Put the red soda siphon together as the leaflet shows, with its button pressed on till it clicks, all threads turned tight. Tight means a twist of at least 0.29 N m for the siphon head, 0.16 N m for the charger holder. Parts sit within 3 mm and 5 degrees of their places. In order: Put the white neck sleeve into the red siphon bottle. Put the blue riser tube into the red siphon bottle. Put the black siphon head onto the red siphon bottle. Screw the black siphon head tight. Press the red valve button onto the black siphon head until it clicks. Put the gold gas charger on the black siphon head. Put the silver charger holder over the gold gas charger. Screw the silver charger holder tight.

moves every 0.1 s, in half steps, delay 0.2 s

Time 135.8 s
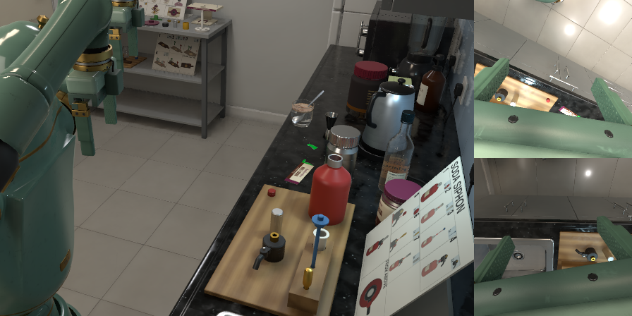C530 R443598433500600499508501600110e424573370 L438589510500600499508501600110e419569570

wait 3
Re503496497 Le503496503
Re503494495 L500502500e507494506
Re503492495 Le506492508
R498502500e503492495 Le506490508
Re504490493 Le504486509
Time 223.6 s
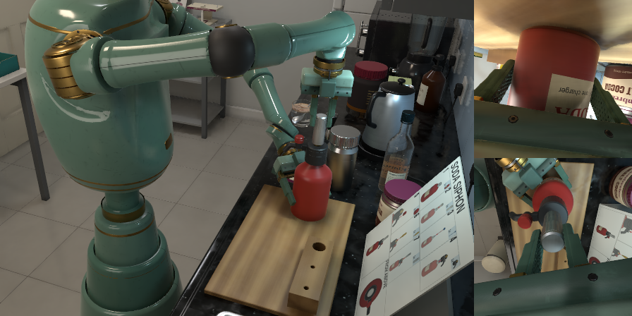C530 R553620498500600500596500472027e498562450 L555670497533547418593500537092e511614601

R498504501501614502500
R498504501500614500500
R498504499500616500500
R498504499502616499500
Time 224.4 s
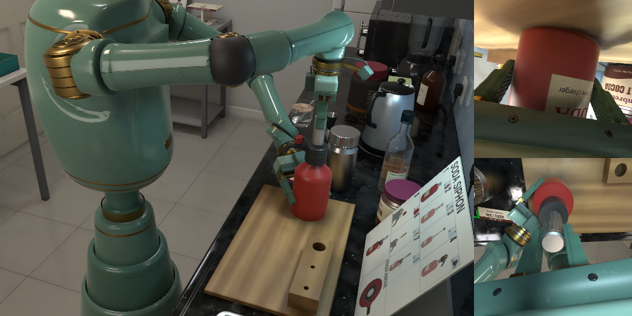C530 R553620499500600500465500406027e499566450 L555670497533547418593500537092e511614601

R498504499502616499500
R500504500500616500500
R500504500501616502500
R500504500501614502500
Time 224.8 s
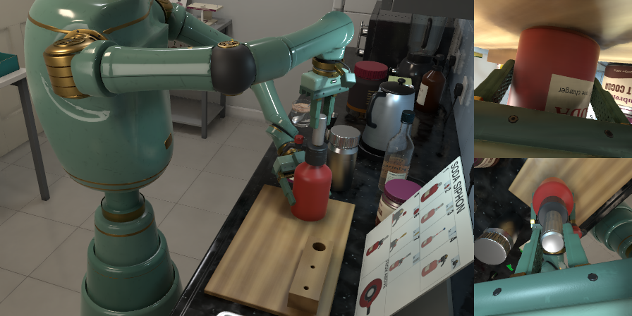C530 R553620499500600500407500462027e500570449 L555670497533547418593500537092e510614601

R498504499500616500500
R498504499500614500500
R499504498500612500500
R499504498500600500500
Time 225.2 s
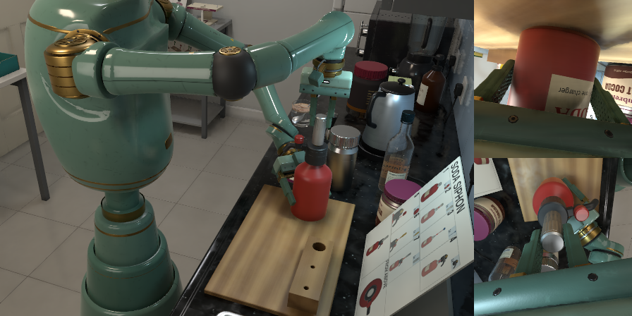C530 R553620499500600500409500542027e500573450 L555670497533547418593500537092e510614601

R499504498500584500500
R498504499500560500500
R498504499500538500517
R498504501500520500500
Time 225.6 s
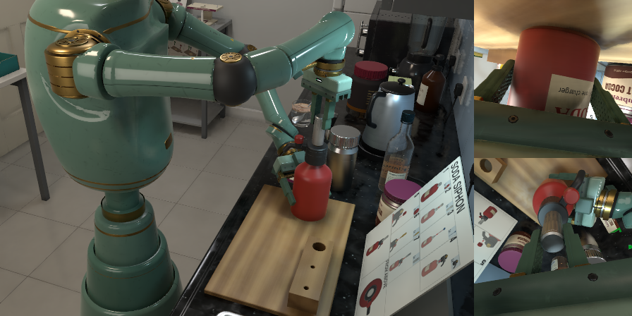C530 R553620498500600500449500586027e500575450 L555670497533547418593500537092e511614601

hold
hold
R498498501499498498500
R498498501499490498500
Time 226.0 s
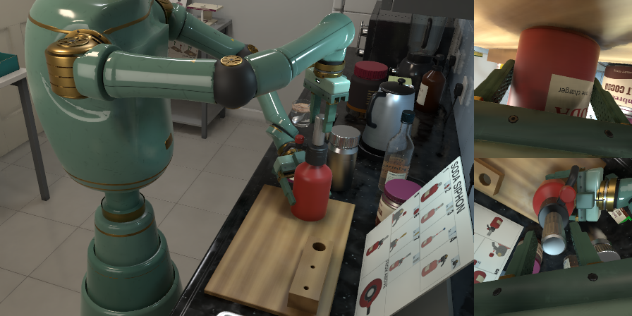C530 R553621498500600500457500590044e500576450 L555670497533547418593500537092e511614601

R498498501500476500500
R498498501500454500500
R498498501500430500500
R499498498500410500500
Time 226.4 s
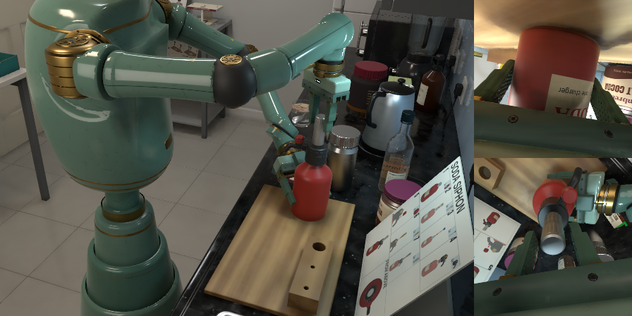C530 R553621499500600500436500577044e500575450 L555670497533547418593500537092e511614601

R499498498500394500500
R498498501500388500500
R498498501499386498500
R498498501499386498500e500490500
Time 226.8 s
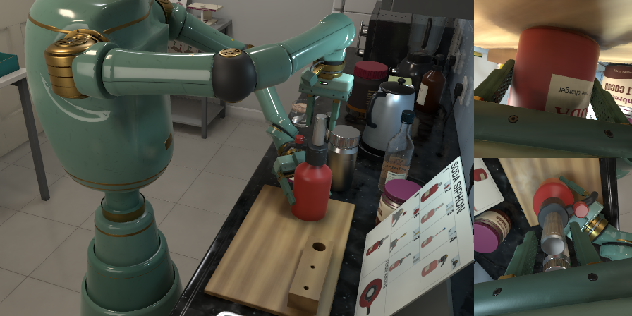C530 R553621498500600500402500522044e500571449 L555670497533547418593500537092e511614601

R498498501500386500500
R498498501500386500500
R498498501499386498500
R498496501499386498500
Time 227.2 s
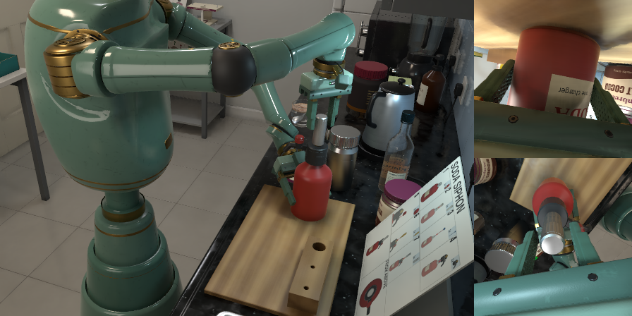C530 R553621498500600500418500443044e499569450 L555670497533547418593500537092e511614601

R498498501499388498500
R498498501500386500500
R498498501500384500500
R500498500499386498500
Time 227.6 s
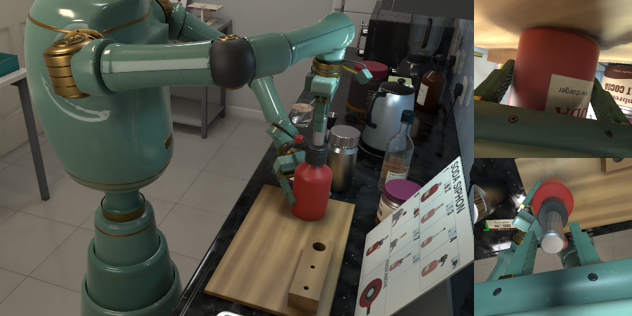C530 R553621498500600500487500401044e499566450 L555670497533547418593500537092e511614601

R498498501499386498500
R498498501499386498500
R498498501498386501500
R500498500500386500500
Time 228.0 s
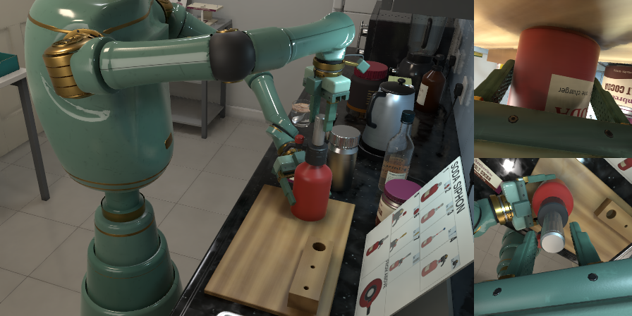C530 R553621498500600500564500423044e499563450 L555670497533547418593500537092e511614601

R498498501500388500500
R498498499499402498500
R498498501499416498500
R500498500500442500500
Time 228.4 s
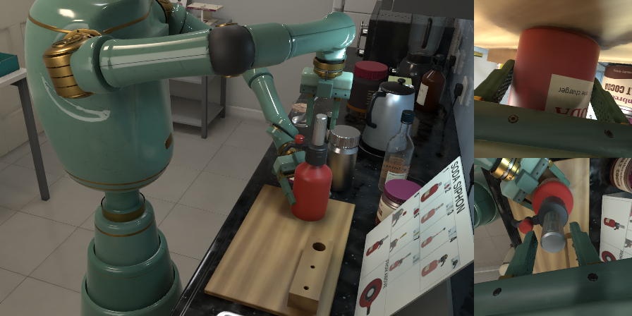C530 R553621498500600500600500499044e498561451 L555670497533547418593500537092e511614601

R498498501500464500500
R498498501500484500500
hold
hold
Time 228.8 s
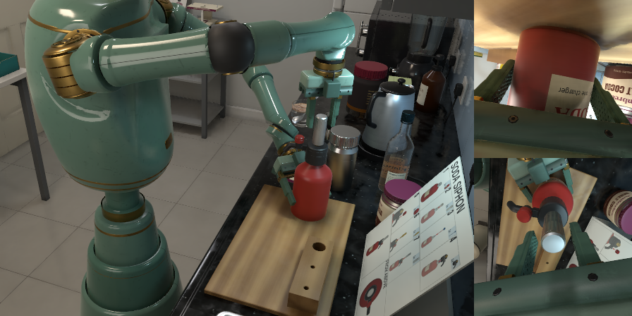C530 R553620498500600500598500522044e498560451 L555670497533547418593500537092e511614601

R498498501500500500460
R498498501500500500460
R498498501500500500460
hold
R498500499
R498500499500500500467
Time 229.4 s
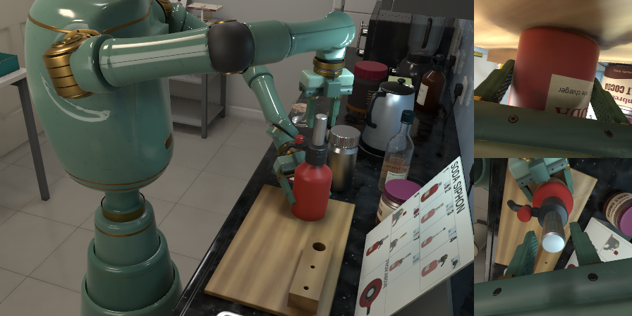C530 R553620499500600500597500522033e498560451 L555670497533547418593500537092e511614601

R498500501500502500500
R498500501500510500500
R498500501500524500500
R498500501500546500500e501512496
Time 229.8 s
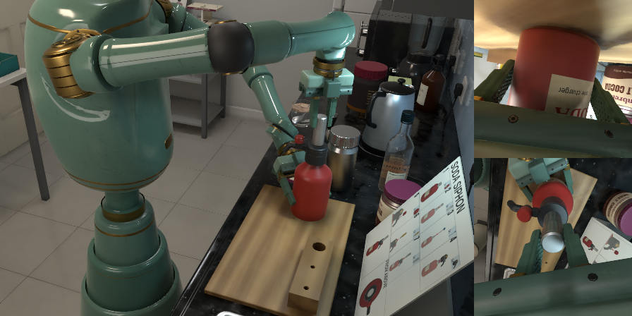C530 R553620499500600500598500520027e498560451 L555670497533547418593500537092e511614601

R498500499500568500500
R498500499500590500500
R498500501500606500500
R498500501500612500500
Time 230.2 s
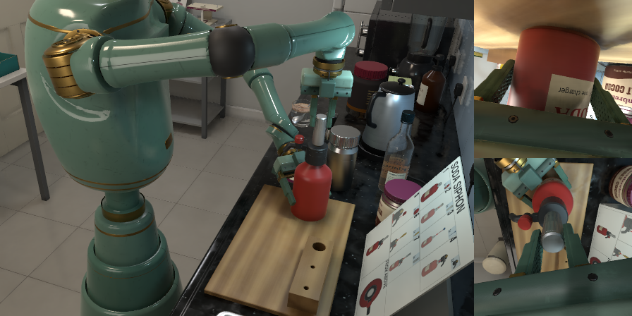C530 R553620498500600500596500473027e498562450 L555670497533547418593500537092e511614601

R500500500500612500500
R500500500500614500500
R498500501500614500500
R498500501500612500500
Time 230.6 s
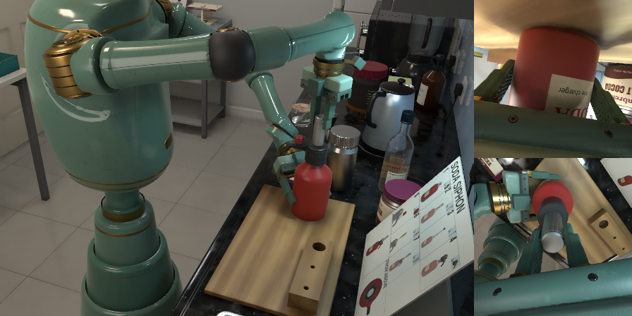C530 R553620498500600500546500411027e499564450 L555670497533547418593500537092e511614601

R498500499500612500500
R498500499500614500500
R498500501500612500500
R498500501500614500500e501520498
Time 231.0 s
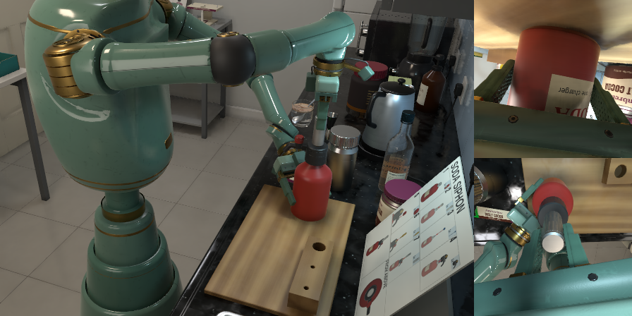C530 R553620498500600500467500406027e499566450 L555670497533547418593500537092e511614601

R498500501500614500500
R500500500500614500500
R498500501500614500500
R498500501500614500500
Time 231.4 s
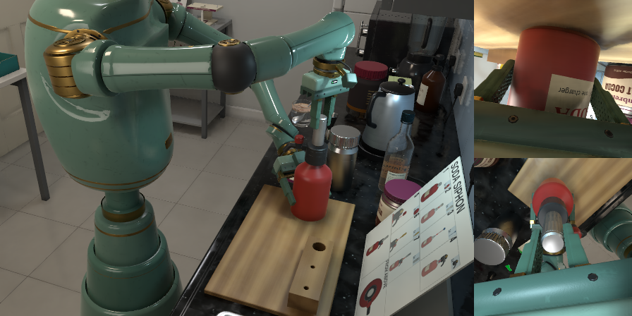C530 R553620498500600500408499460027e500569450 L555670497533547418593500537092e511614601

R498500501500612500500
R498500499500614500500
R498500501500612500500
R498500501500602500500
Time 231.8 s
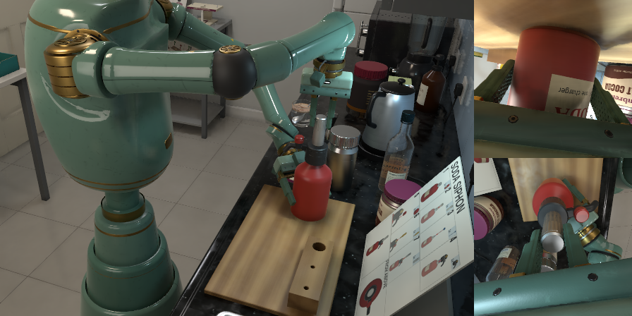C530 R553620499499600500408500540027e500572450 L555670497533547418593500537092e510614601

R498500501500582500500
R498500499500558500500
R498500499499536498517e502512499
R500500500499518498500
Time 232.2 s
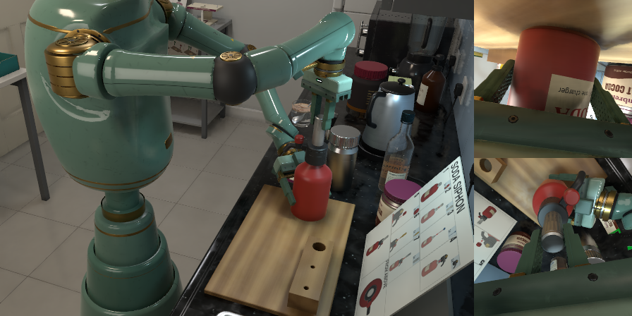C530 R553620499499600500448500586027e500574450 L555670497533547418593500537092e510614601

R500500500500506500500
hold
R496498501500498500500
R496498501500488500500
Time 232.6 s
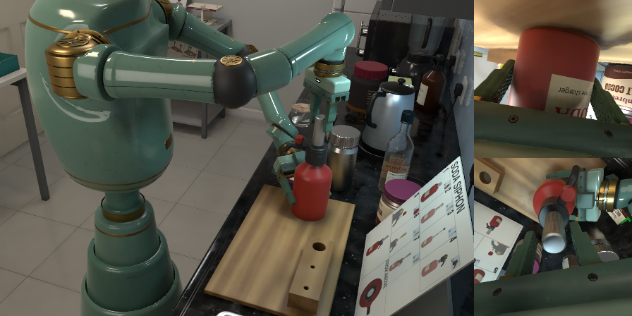C530 R553621498500600500455500590044e500576450 L555670497533547418593500537092e511614601

R498498501500476500500
R500500500500454500500
R500500500500432500500
R498498501499410498500
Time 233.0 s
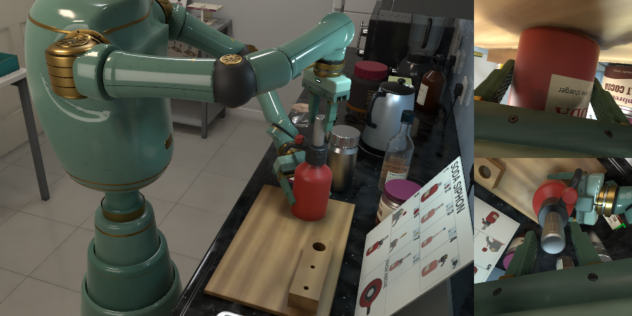C530 R553621498500600500440500580044e500575450 L555670497533547418593500537092e511614601

R498498501499394498500
R498498501500388500500
R498498501500386500500
R498498501500386500500
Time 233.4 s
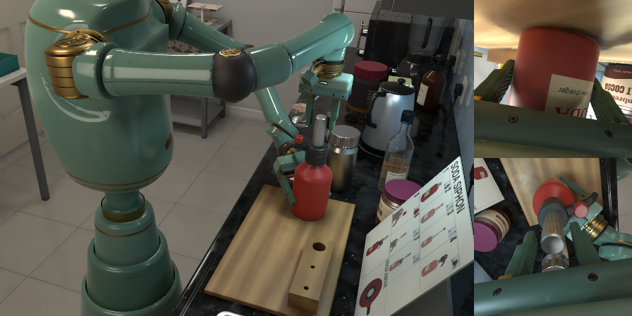C530 R553621498500600500402500520044e500571450 L555670497533547418593500537092e511614601

R498498501499388498500
R498498501499386498500
R498498501500386500500
R500498500500388500500
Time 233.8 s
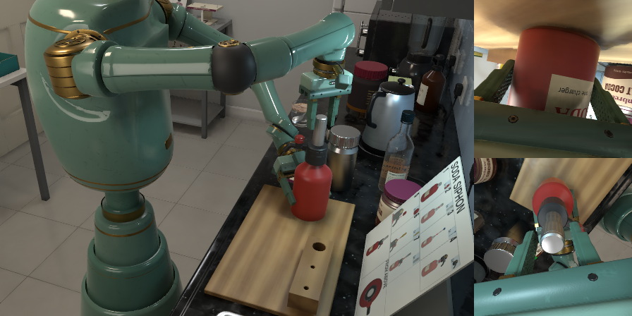C530 R553621499500600500426500433044e499568449 L555670497533547418593500537092e511614601

R500498500499386498500
R498498501499386498500
R498498499500386500500
R498498501500388500500
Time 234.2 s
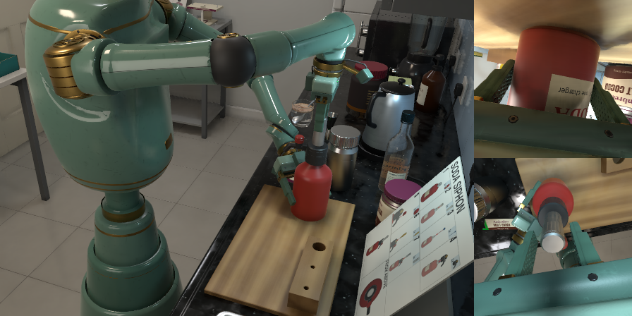C530 R553621498500600500489500401044e499565450 L555670497533547418593500537092e511614601

R498498501499386498500
R498500501499388498500e500496500
R498498501500386500500
R498498501500386500500
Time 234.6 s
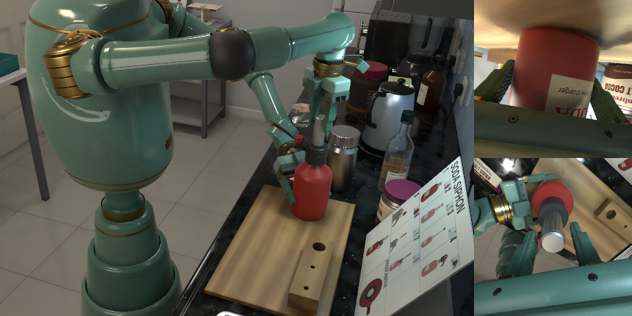C530 R553621498500600500565500424044e499563450 L555670497533547418593500537092e511614601

R500498500499388498500
R499498498499400498500
R498498501500416500500
R498498501500440500500
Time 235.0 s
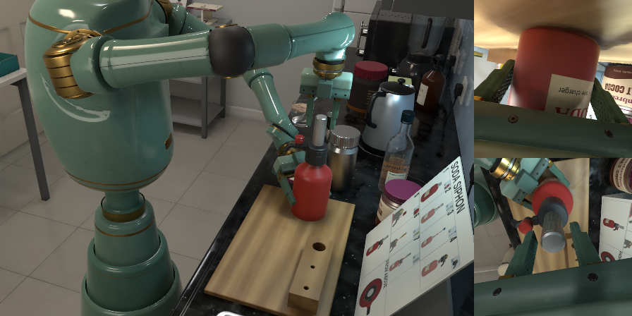C530 R553621498500600500600500492044e498561450 L555670497533547418593500537092e511614601

R498498501500464500500
R498498501500484500500
hold
hold
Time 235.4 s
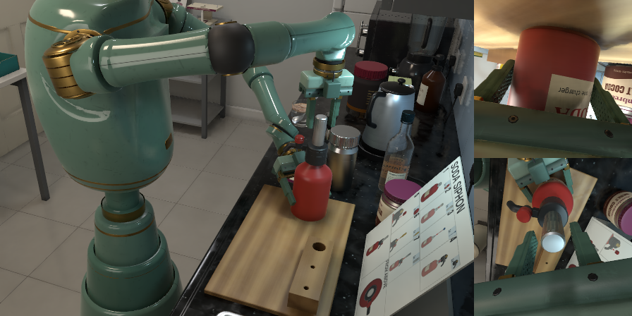C530 R553621498500600500597500523044e498561451 L555670497533547418593500537092e511614601

hold
R498500499500500500460
R498500499500500500460
R498498501500500500463
hold
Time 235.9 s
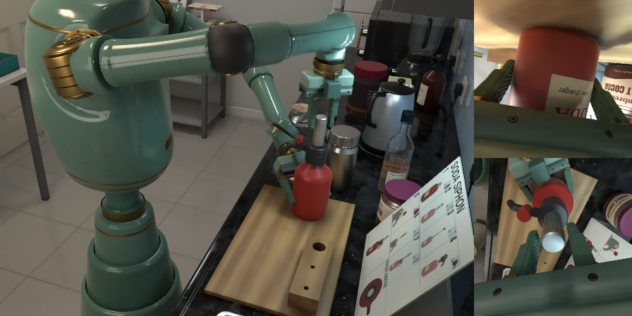C530 R553621498500600500597500523027e498561451 L555670497533547418593500537092e511614601

R498498501500506500500
R498498501500516500500
R498498501500534500500
R498498501500556500500
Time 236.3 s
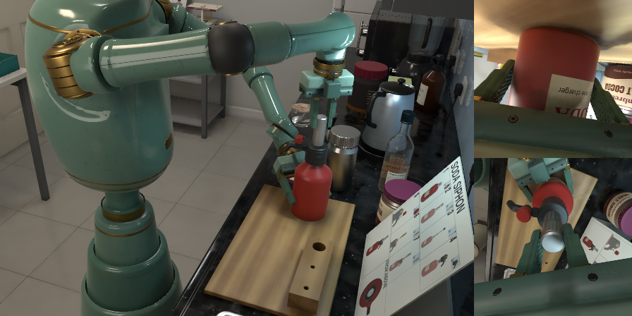C530 R553621498500600500598500518027e498561451 L555670497533547418593500537092e511614601

R498498501500580500500
R498498501500600500500
R498498501500610500500e504514499
R498498501500612500500
